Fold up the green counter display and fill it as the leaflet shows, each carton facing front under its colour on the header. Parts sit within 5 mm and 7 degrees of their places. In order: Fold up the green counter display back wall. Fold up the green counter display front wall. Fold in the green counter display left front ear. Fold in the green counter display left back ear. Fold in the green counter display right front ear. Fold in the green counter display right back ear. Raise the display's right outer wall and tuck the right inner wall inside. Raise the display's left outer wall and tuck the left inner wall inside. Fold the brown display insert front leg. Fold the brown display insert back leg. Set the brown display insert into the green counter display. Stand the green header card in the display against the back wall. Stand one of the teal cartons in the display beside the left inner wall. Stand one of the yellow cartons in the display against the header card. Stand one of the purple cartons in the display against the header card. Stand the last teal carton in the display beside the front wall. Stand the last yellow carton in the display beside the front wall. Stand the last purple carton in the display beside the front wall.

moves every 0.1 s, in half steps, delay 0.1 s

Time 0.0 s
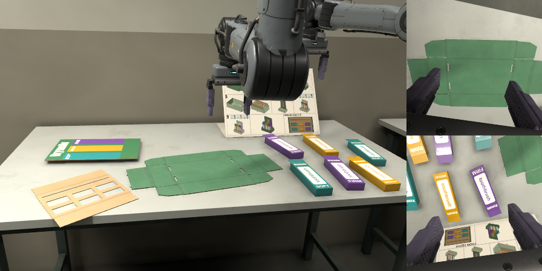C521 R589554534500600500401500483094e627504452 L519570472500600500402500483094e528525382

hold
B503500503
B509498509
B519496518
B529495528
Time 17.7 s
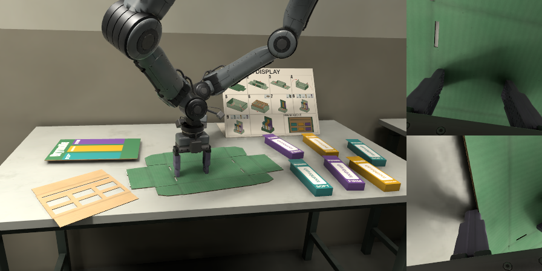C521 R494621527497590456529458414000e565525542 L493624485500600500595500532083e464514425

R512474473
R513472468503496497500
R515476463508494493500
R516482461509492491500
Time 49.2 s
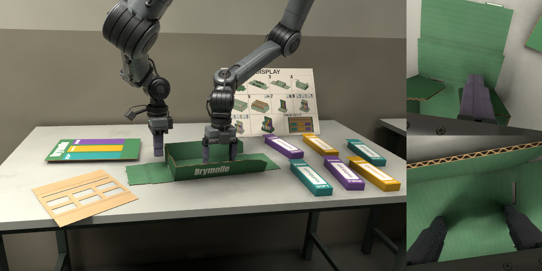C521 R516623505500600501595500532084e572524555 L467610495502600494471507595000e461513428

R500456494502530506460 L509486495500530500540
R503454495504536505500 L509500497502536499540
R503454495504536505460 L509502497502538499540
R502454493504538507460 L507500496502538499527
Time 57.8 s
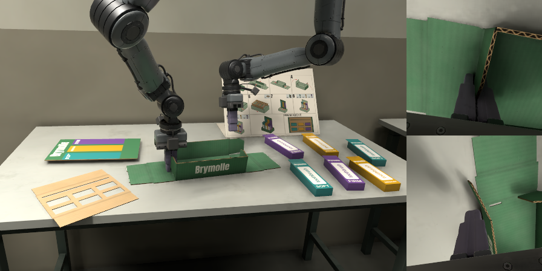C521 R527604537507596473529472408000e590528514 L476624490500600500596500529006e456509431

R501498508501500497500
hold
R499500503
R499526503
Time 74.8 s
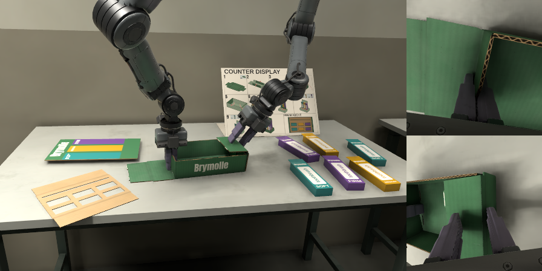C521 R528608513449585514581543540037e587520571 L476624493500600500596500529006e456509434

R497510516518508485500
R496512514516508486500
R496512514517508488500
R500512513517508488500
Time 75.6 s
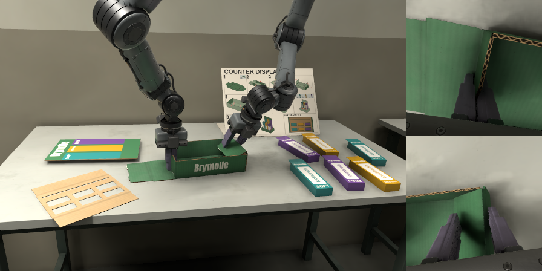C521 R525612518467585541591517537041e575524559 L476624493500600500596500529006e456509434

R501522510527512485490
R505516509525514487500
R509506509522512491481
R511504507513506494500
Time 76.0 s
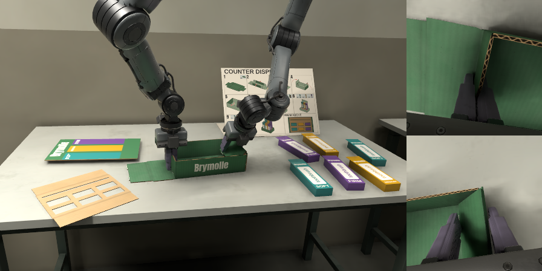C521 R525615519479579558595503530037e568525548 L476624493500600500596500529006e456509434

R510504505503502497490
R508504504500502500490
R509504503500502500490
R505506503501500497490
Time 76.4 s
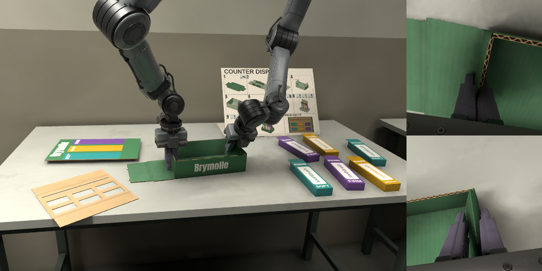C521 R527615520481577561596501529018e568525547 L476624493500600500596500529006e456509434

R505504503501500497491
R501504502501502497493
R501504502501502497493
R501502502499500498493
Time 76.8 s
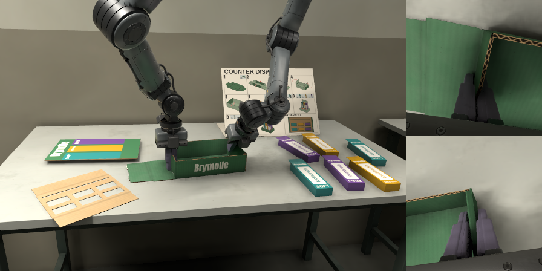C521 R528616520481577561596500529013e568525547 L476624493500600500596500529006e456509434

hold
hold
hold
hold
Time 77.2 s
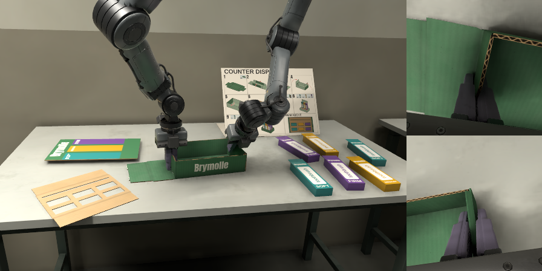C521 R528616520482577561596500528012e568525547 L476624493500600500596500529006e456509434

hold
R498506501500500500507
R498512501
R498514501
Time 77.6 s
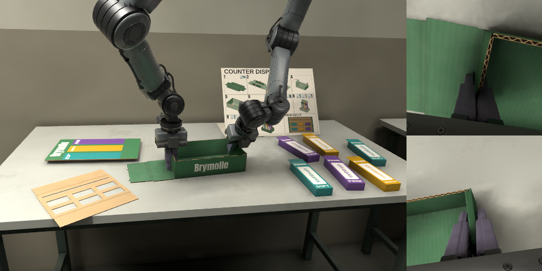C521 R528616520482577562596500528012e568525547 L476624493500600500596500529006e456509434

R498518501
R498518501500498500507
R499518503
R499518503500500500500
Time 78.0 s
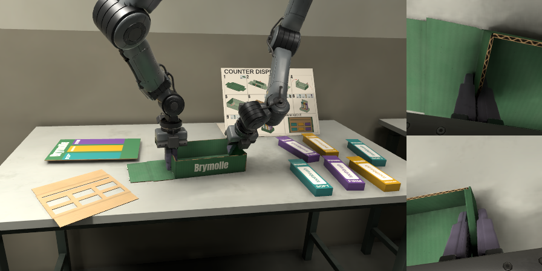C521 R528617520482577561596500529014e570526546 L476624493500600500596500529006e456509434

R499520503
R499524503
R499526503
R497526505
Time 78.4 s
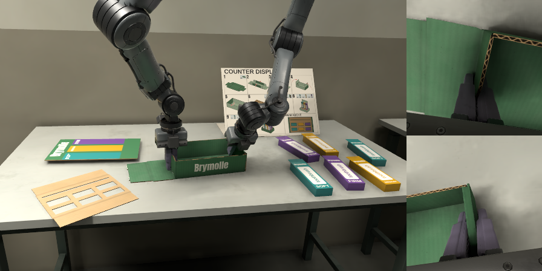C521 R528619520483579558596500528014e573526546 L476624493500600500596500529006e456509434

R497526505
hold
hold
hold
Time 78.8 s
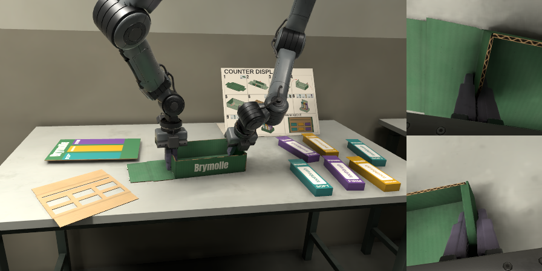C521 R528620520484581557596500528014e574527546 L476624493499600500596500529006e456509434

R498522507514498504516
hold
hold
hold
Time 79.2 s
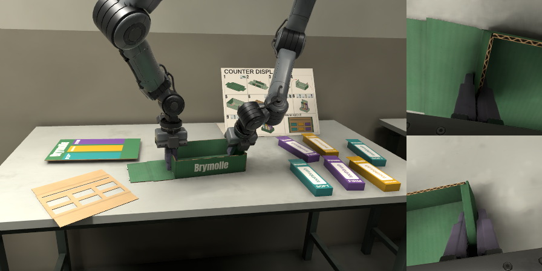C521 R528620520483581556596500528018e574527547 L476624493499600500596500529006e456509434

hold
hold
L504510501
L504506501
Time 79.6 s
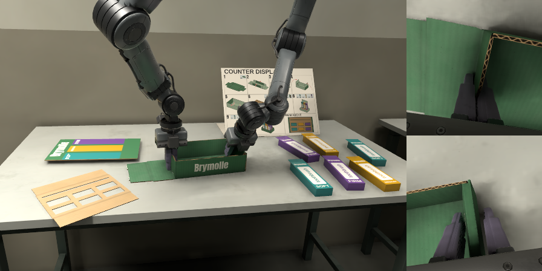C521 R527620519482582555596501529029e575527547 L476624493500600500596500529006e456509434

L504502501499500498528
hold
hold
hold
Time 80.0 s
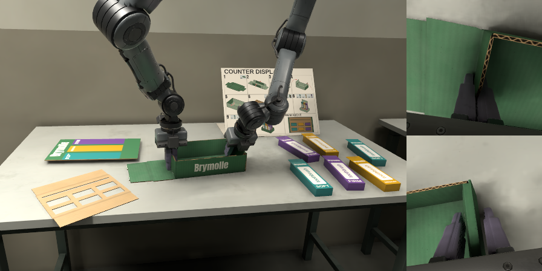C521 R527620519482581555596501530029e574527547 L476624494500600500596500529013e456509434

L499502498500500500500
hold
R503512509
R501500510
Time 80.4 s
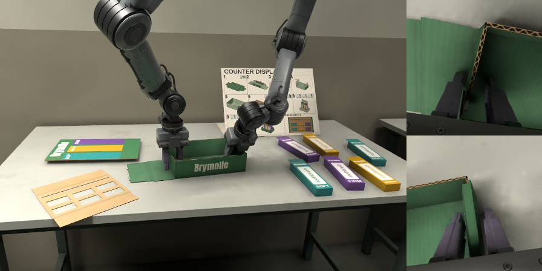C521 R527620519482581555596501529029e574527547 L478624494501600500596499529034e457510434

R503484508
R501468504508500499500
R501460496495500497500
R505456490481502494500
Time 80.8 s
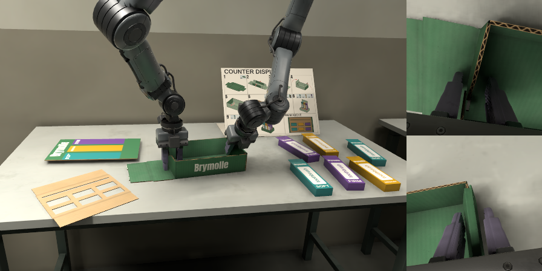C521 R528615520483580558596500529030e569525551 L477624493500600500596500529034e456510434

R508458485472502490500 L501494502
R506460481469500489500 L501480502
R505464477467500490500 L500458500
R503472476466500492500 L499432498
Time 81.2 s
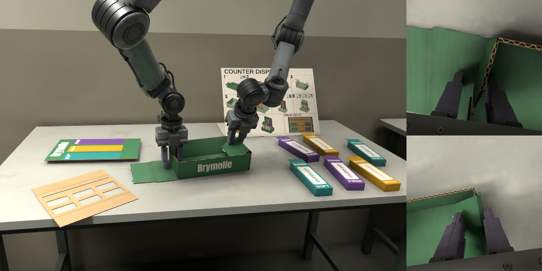C521 R529606516490591539596499528029e582525559 L477620494500600500596500529034e455508432

R501482483466500492516 L499420498
R497492497470500491500 L500422500
R499502503472500492500 L500436500
R502506493470500493500 L500468500
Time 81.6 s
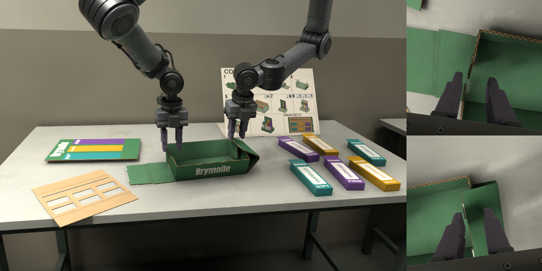C521 R529602513496599515596499529041e606527546 L477603494500600501596500529034e450503429

R508518487473500494500
R508544493486502496500e523496412
R503562501
R496558501 L498500501
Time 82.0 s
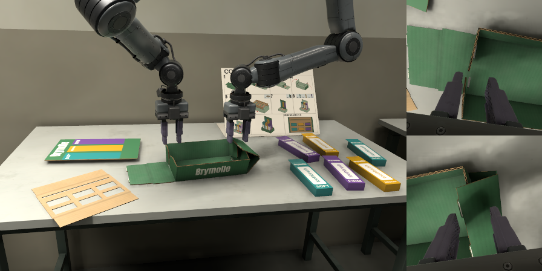C521 R531609511501600499596499529046e613526527 L477601493500600500596500529034e450503429

R498546501
R500524500
hold
hold
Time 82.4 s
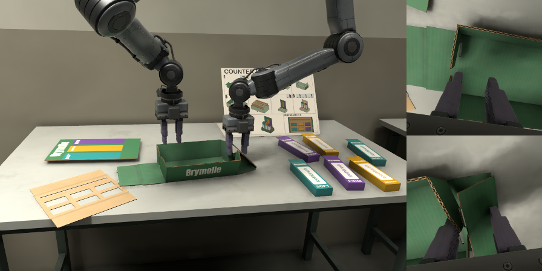C521 R531616511501600500596500529046e612527525 L477601493500600500596500529034e450503429

R500500500500500500494
hold
hold
hold
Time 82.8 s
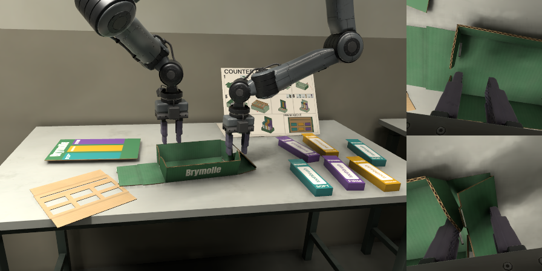C521 R531616511501600500596500529045e612527525 L477601493500600500596500529034e450503429

hold
R500502500500500500494
hold
R498500501500500500494
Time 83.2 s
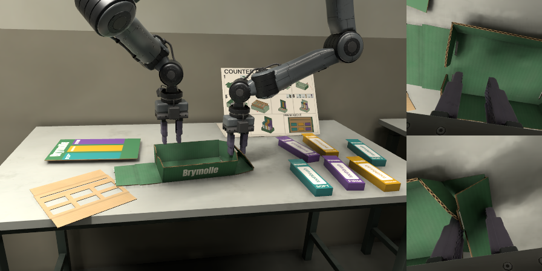C521 R531616511501600500596499529034e612527525 L477601493500600500596500529034e450503429

hold
R500502500500500500494
hold
R500500500500500500494
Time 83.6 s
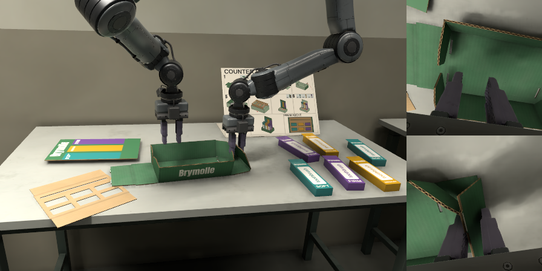C521 R531616511501600500596499529022e612527525 L477601493500600500596500529034e450503429

hold
R500500500500500500494
hold
R500502500500500500497
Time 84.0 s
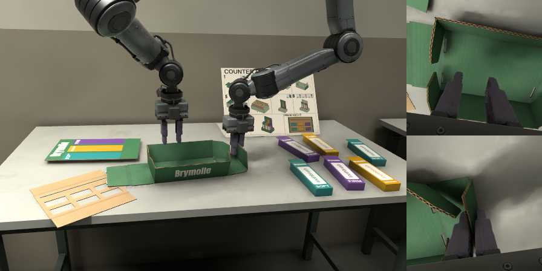C521 R531616511501600500596499529010e612527525 L477601493500600500596500529034e450503429

hold
R500500500500500500497
hold
hold
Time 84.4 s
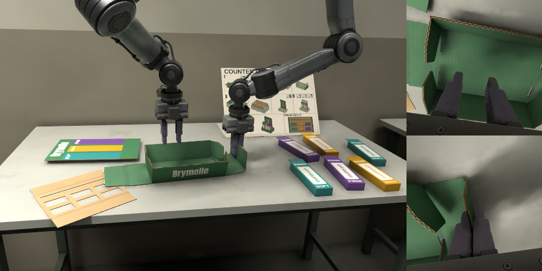C521 R531616511501600500596499529007e612527525 L477601493500600500596500529034e450503429

R503500503500498500500 L504500499500498500500
R515500512500490500500 L515500493500492500500
R526500521500484500500 L525500487500484500500
R532500527500480500500 L534502482500478500500
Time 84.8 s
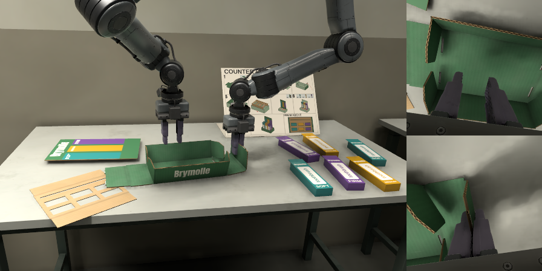C521 R533616513501600500594499533007e615526526 L479601492500600500594500533034e451503427

R535500530501476502500 L537500479500476500500
R536500532501472502500e539488510 L542500475500474500500
R539502534500472500500e536486507 L548500473500472500500
R539502534500472500500 L553502470500472500500
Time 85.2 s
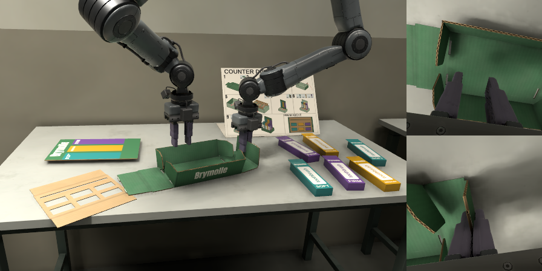C521 R540616520500600500586500551007e623523529 L488601488500600500586500551034e454506423

R537500536500470500500 L556502471500472500500
R535500535500470500500 L559500470500470500500
R531500530500472500500 L559500470500472500500
R530500526500474500500 L558500470500476500500
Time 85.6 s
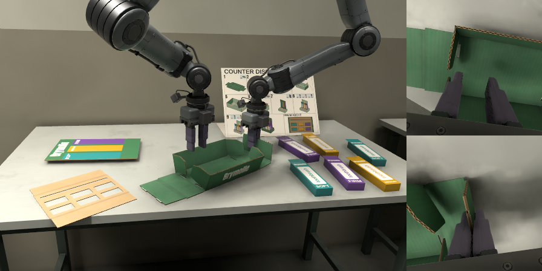C521 R548616527500600500572500569007e630520533 L500601481500600501573500569034e460510418

R527500525500478500500 L554500473499478498500
R521500520500482500500 L547500478499480498500
R513502515500486500533 L535500484500484500500
R506502506500492500500e506498500 L516500491
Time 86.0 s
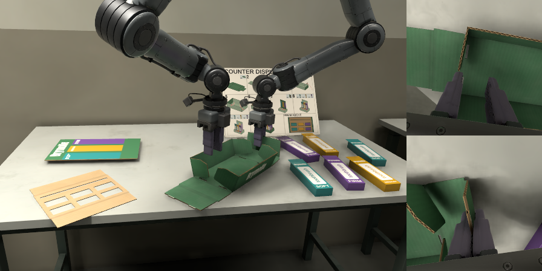C521 R554616532500600500560500580007e633518536 L511601476500600500560500580034e465512414

R503500501e503500495 L504500499
hold
R500500500
hold
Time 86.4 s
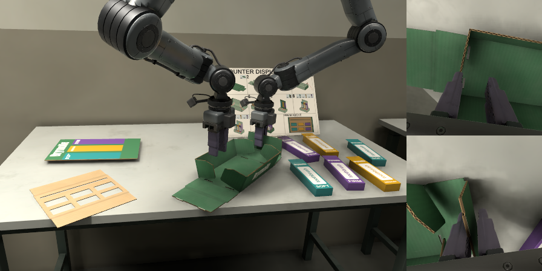C521 R554616533500600500558500581029e634518535 L513601475500600500559500581034e465512414

hold
hold
R500494500
R501476502
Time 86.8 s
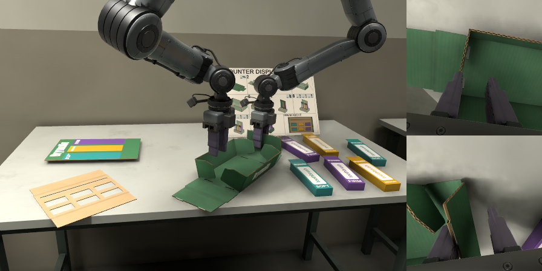C521 R554616533500600500558500581040e634518535 L513601475500600500559500581034e465512414

R501454502
R500438500
R500442500
R500468500
